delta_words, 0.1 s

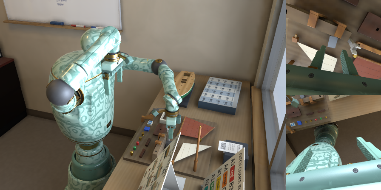R -127 522 985, 0 100 0, -33 0 -94, 110. L 138 852 1070, 1 100 0, 19 0 98, 38. Base. Camera 1800, 0 50 87, 100 1 0

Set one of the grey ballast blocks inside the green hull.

L left 2 down 6 near 1 B500500500
